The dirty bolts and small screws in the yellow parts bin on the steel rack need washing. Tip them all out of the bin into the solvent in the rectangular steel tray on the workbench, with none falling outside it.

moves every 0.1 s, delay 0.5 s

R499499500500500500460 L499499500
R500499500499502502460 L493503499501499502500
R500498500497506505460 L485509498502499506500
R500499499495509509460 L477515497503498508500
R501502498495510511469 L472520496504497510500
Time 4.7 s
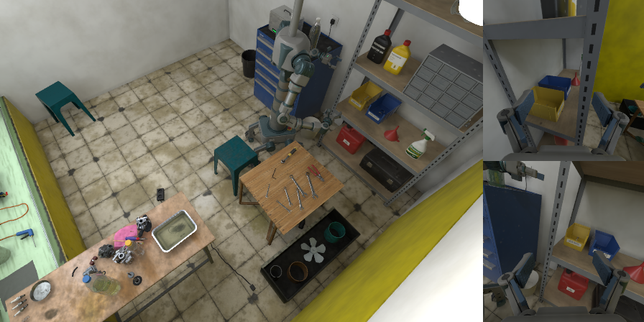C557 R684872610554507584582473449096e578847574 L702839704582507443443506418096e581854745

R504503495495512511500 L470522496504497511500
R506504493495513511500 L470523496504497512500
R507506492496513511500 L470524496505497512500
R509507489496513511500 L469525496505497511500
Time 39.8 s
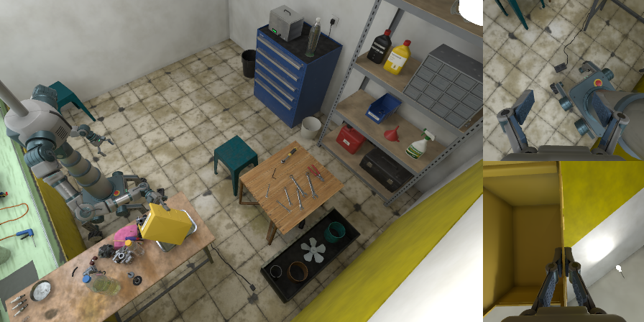C557 R399844400575487435548443567002e295828392 L262895537546588485469500405096e159834533

R458489515489484501500e486466469
R456489512489485501500e488463472
R455489510489485502500e491459475
R454490509488485503500e495455478
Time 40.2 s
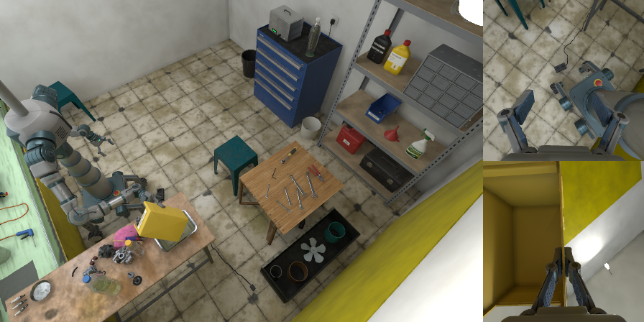C557 R390842404583482447538448577002e289824383 L262895537546587485469500405096e159834533

R453490507488486504500
R453490504489486505500
R453491502489486506500
R452492499488487506500
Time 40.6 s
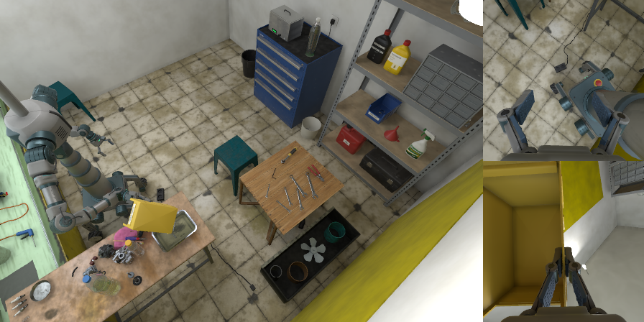C557 R372838411593480471520461590002e282809369 L262895537546587485469500405096e159834533

R452492496488488507500
R452492493488488508500
R452493491488489508500
R453494488488490509500
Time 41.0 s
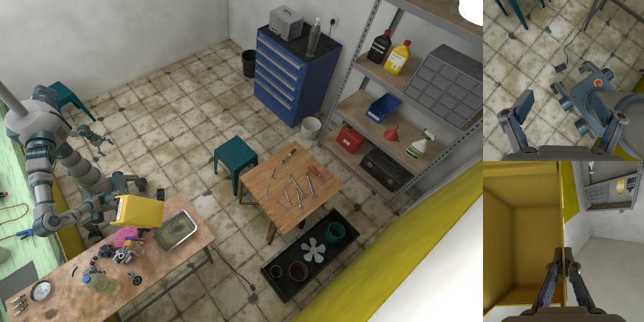C557 R351835414599485495501477597002e281788361 L262895537546587485469500405096e159834533

R453495484488490510500
R454496481488491511500
R455497478488492511500
R457498475488493511500
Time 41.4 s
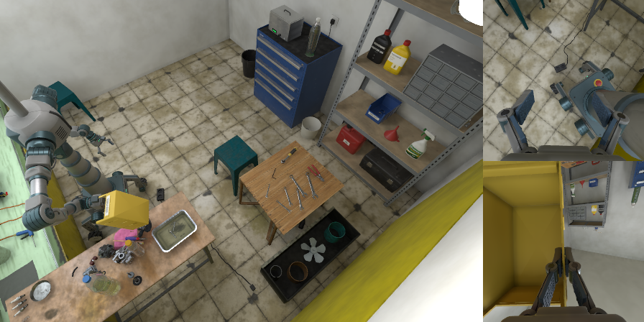C557 R330833412599499516484492598002e287766362 L262895537546587485469500405096e159834533

R458498472488493511500
R460499469488494512500
R462500467487495512500e500496502
R463501465487496512500
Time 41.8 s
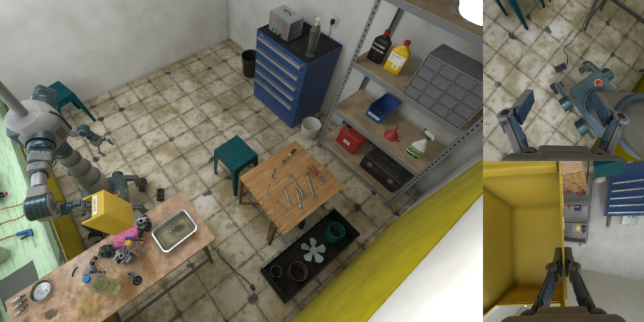C557 R308831404593522530468505595002e295751369 L262895537546587485469500405096e159834533

R465503462487496513500
R467504459487497513500
R470505457487497513500
R472506456486497513500
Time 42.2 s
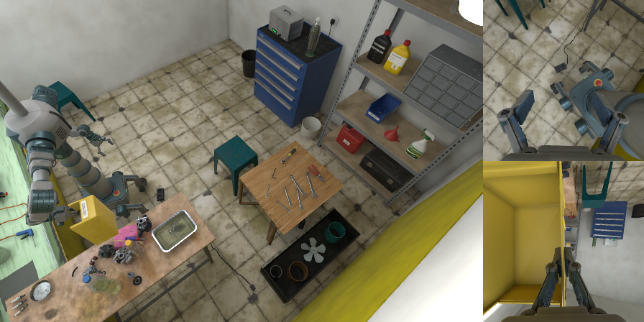C557 R290831392583545533457514589002e298747372 L262895537546587485469500405096e159834533

R474507454486498513500
R476509453486498513500
R478510452486498513500
R481512450486498512500
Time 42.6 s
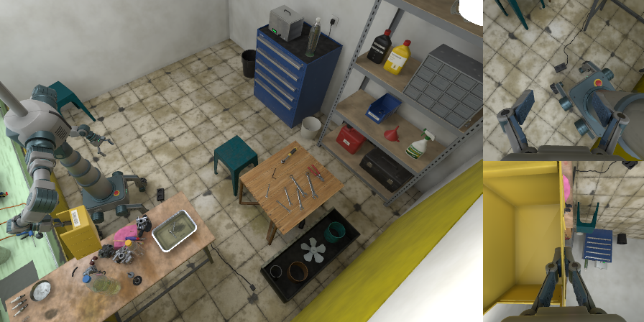C557 R275834375570566528448519584002e299748372 L262895537546587485469500405096e159834533

R482513450486498512500
R484514450486498513500e492504494
R485516450485497513500
R487517451485496512500
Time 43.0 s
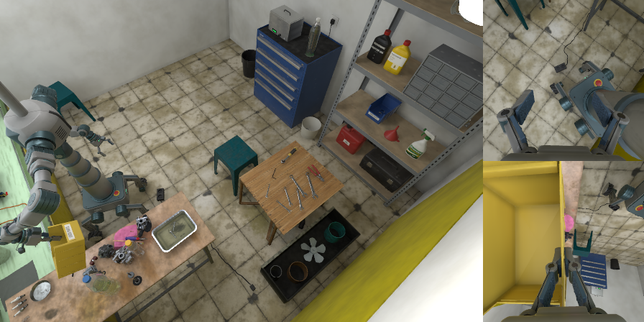C557 R265838358555581519441522578002e299750371 L261895537546587485469500405096e159834533

R487518452485496512500
R488520453486496512500
R488521454486495512500
R488521456486494512500
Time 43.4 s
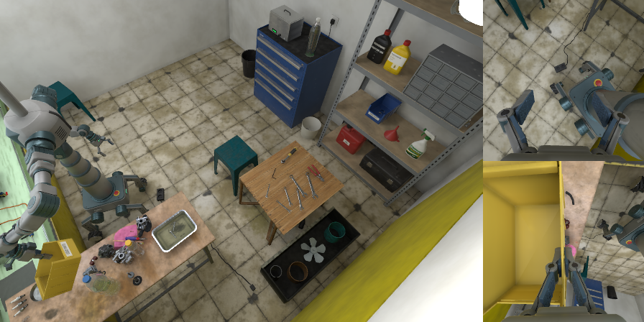C557 R257845337536593505434522572002e297753369 L261895537546587485469500405096e159834533

R488522458486494512500
R488522460486494512500
R487522463487493512500
R488521467488493511500
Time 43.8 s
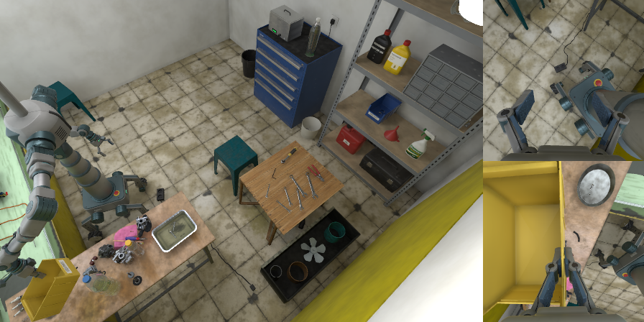C557 R251854316517598488425521563002e293758366 L261895537546587485469500405096e159834533

R489519471489494510500
R490515475491494509500
R491511481492495507500
R495505489
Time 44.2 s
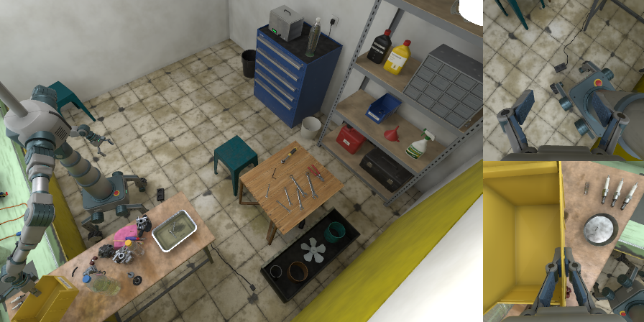C557 R245867296497595470415514551002e286767361 L261895537546587485469500405096e159834533

hold
hold
hold
hold
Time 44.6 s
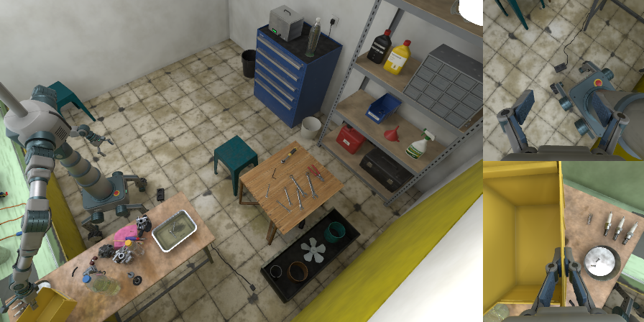C557 R240876284486589458409505541002e278775359 L261895537546587485469500405096e159834533

hold
R501498502
hold
hold
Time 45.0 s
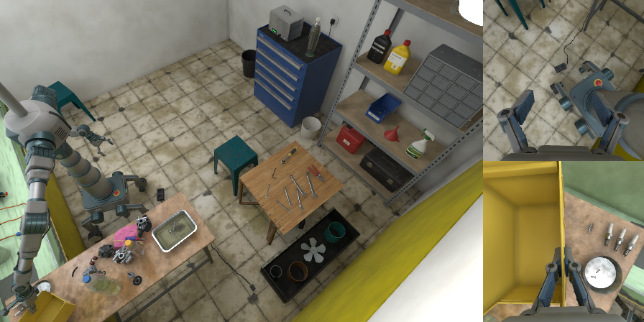C557 R239878282485588455409505540002e277776359 L261895537546587485469500405096e159834533

hold
R500503502
R500510502
R500513502
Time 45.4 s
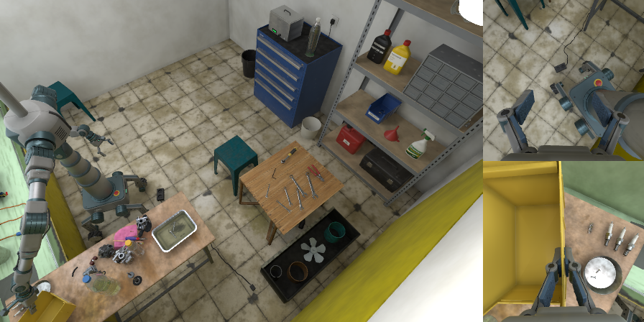C557 R239878282485588455409505540002e277776359 L261895537546587485469500405096e159834533

R500510501
R499507502499499500500
R501504502
R500501502
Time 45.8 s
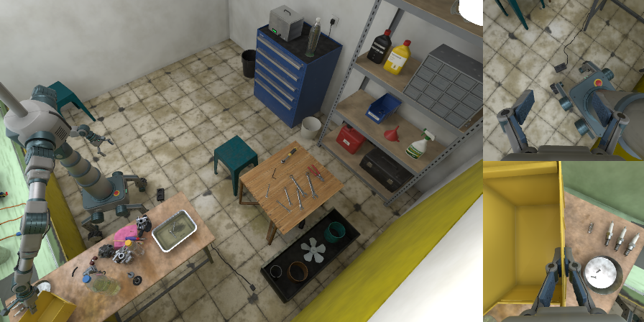C557 R239880282485588455409505540002e276777358 L261895537546587485469500405096e159834533

hold
hold
R500499500500500500540
R500499500499500500540
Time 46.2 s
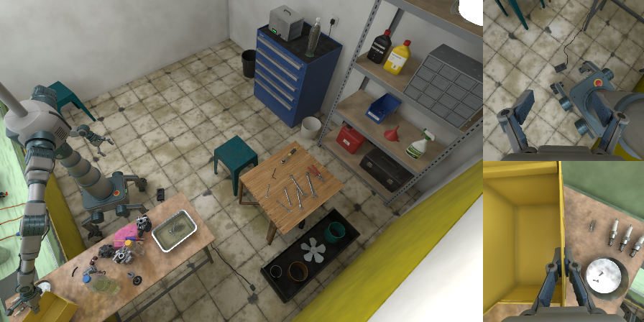C557 R239885282485588455408504540002e274780358 L261895537546587485469500405096e159834533

R501498501499500500540
R500497502499500500529
hold
hold
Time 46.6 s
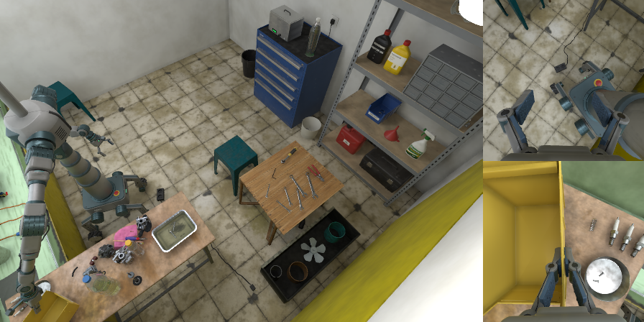C557 R239886283485588456408504540003e273781358 L261895537546587485469500405096e159834533

R501493504
R502485509
R504476516
R505469524
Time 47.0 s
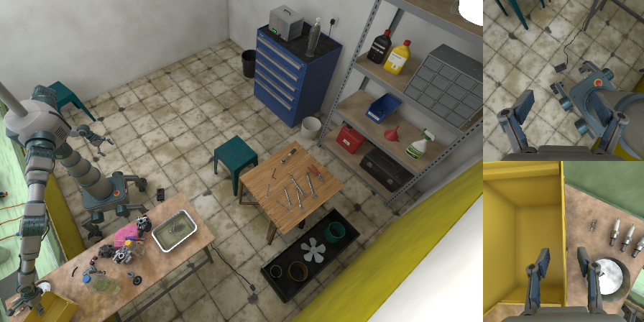C557 R239886282485588455408505540050e273781358 L261895537546587485469500405096e159834533

R504467532
R502471540
R501475544
R501478546501500501500
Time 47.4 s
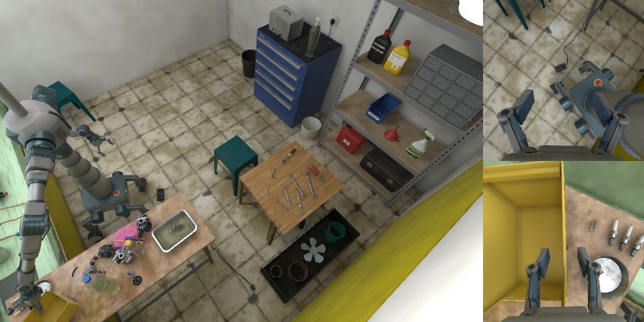C557 R240883283485588455408505540050e275778358 L261895537546587485469500405096e159834533

R501481544
R500483539e514481512
R500485534e511485510
R500487529
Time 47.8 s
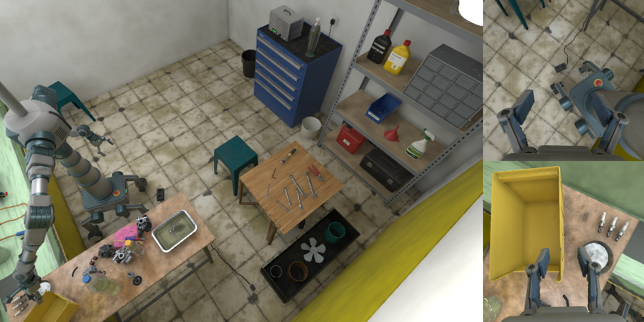C557 R242869298485588454408505540050e291763364 L261895537546587485469500405096e159834533

R500491520
R500496510
hold
hold
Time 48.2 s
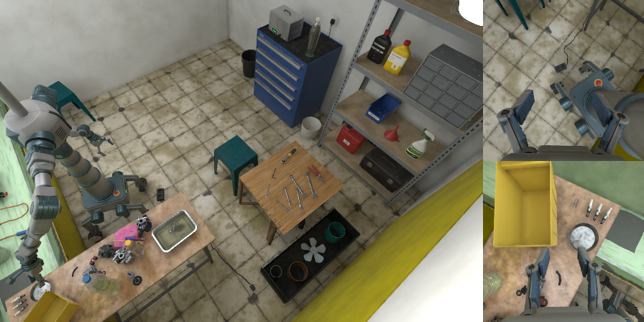C557 R242862314484588454408504540050e297756369 L261895537546587485469500405096e159834533

hold
hold
hold
hold
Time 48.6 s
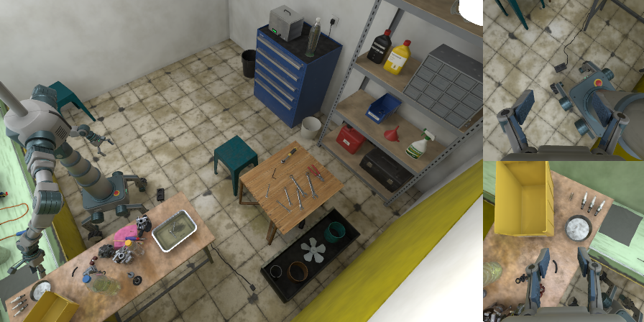C557 R243859323484588455408504540050e301753372 L261895537546587485469500405096e159834533

hold
hold
hold
hold
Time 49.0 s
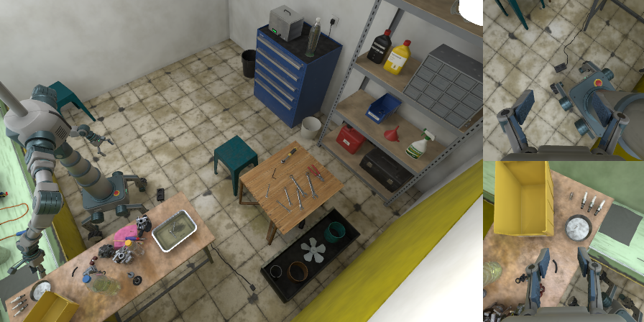C557 R243859322484588455408504540050e301753372 L261895537546587485469500405096e159834533

R500498501
hold
hold
hold
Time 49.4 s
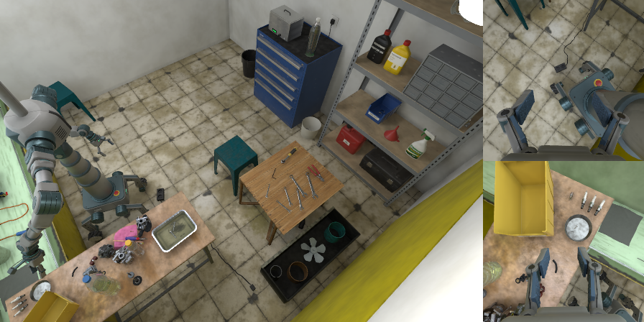C557 R243859322484588455408504540050e301753372 L261895537546587485469500405096e159834533

hold
hold
hold
hold
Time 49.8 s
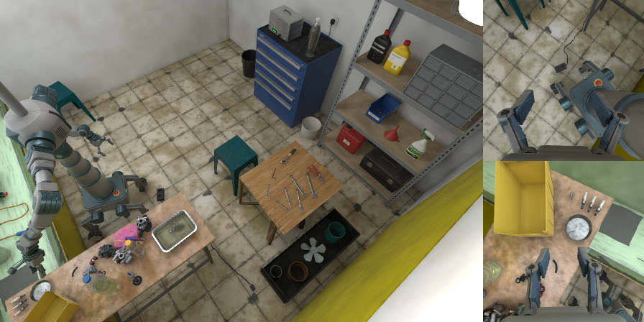C557 R243859322484588455408504540050e301753372 L261895537546587485469500405096e159834533

hold
hold
hold
hold
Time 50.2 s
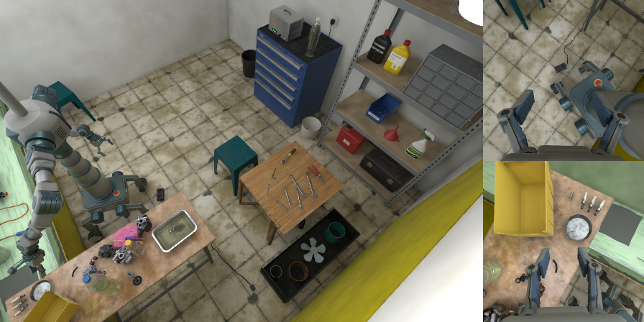C557 R243859322484588455408504540050e301753372 L261895537546587485469500405096e159834533

done
